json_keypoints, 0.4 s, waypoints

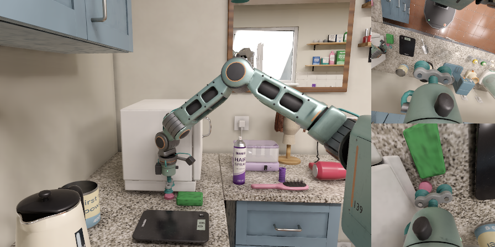R 585 -465 54, -1 -10 -99, 1 99 -10, 40. L 388 -20 602, 0 0 -100, 0 100 0, 40. Camera 446 501 474, 8 -98 -18, -100 -8 -1
{"right": {"points": [586.3, -452.1, 172.9, 585.0, -494.5, 56.7, 585.7, -434.8, 50.4]}, "left": {"points": [388.5, -20.1, 721.8, 388.4, 10.0, 601.8, 388.4, -50.0, 601.8]}}

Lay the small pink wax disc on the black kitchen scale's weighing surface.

{"right": {"points": [585.9, -453.8, 167.8, 585.9, -495.1, 51.2, 586.6, -435.4, 45.5]}, "left": {"points": [387.9, -19.4, 722.0, 387.8, 10.6, 602.0, 387.8, -49.4, 602.0]}}
